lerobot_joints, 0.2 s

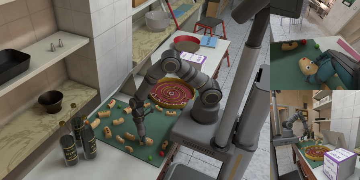R joints -26 44 -3 112 44 46 -126, 314 186 40, -11 -23 -97, -44 88 -16, 31, tips 13 9 105, 13 69 105, 5 37 62. Torso joints 581. Base. Camera -64 965 1045, 39 -69 -61, -87 -49 0
{"j1.pos": -25.9, "j2.pos": 44.1, "j3.pos": -3.4, "j4.pos": 112.2, "j5.pos": 44.1, "j6.pos": 45.6, "j7.pos": -126.1, "grip.pos": 38, "thumb_x.pos": 12.8, "thumb_y.pos": 9.4, "thumb_z.pos": 104.8, "index_x.pos": 12.6, "index_y.pos": 69.3, "index_z.pos": 105.3, "middle_x.pos": 5.0, "middle_y.pos": 36.5, "middle_z.pos": 62.3, "t1.pos": 581.1, "forward.pos": 0.0, "left.pos": 0.0, "turn_left.pos": 0.0}

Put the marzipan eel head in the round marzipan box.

{"j1.pos": -25.5, "j2.pos": 45.7, "j3.pos": -3.0, "j4.pos": 111.5, "j5.pos": 44.5, "j6.pos": 44.7, "j7.pos": -126.9, "grip.pos": 29, "thumb_x.pos": 12.8, "thumb_y.pos": 15.0, "thumb_z.pos": 104.8, "index_x.pos": 12.6, "index_y.pos": 64.8, "index_z.pos": 105.3, "middle_x.pos": 5.3, "middle_y.pos": 36.9, "middle_z.pos": 62.1, "t1.pos": 581.1, "forward.pos": 0.0, "left.pos": -0.1, "turn_left.pos": 0.0}
